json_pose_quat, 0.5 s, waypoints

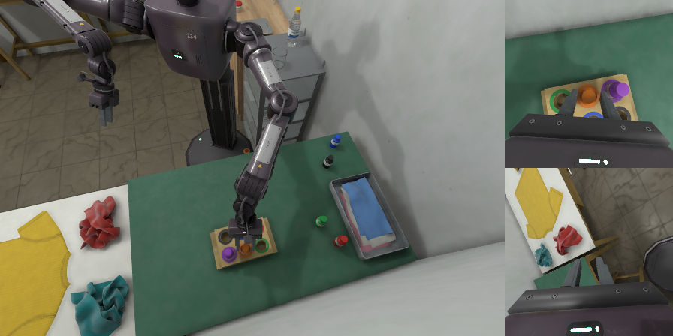R 433 -244 207, 49 -9 -87, -87 -11 -48, 28. L 719 404 82, 45 13 -88, 26 -96 -1, 42. Base. Camera 875 441 996, -45 -10 -89, -27 96 3
{"right": {"position": [0.433, -0.244, 0.207], "rotation": [0.139, -0.712, 0.652, -0.219], "gripper": 0.028}, "left": {"position": [0.719, 0.404, 0.082], "rotation": [0.036, -0.962, -0.127, -0.238], "gripper": 0.042}, "base": [0.000, 0.000, 0.000]}

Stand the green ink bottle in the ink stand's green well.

{"left": {"position": [0.718, 0.404, 0.117]}}
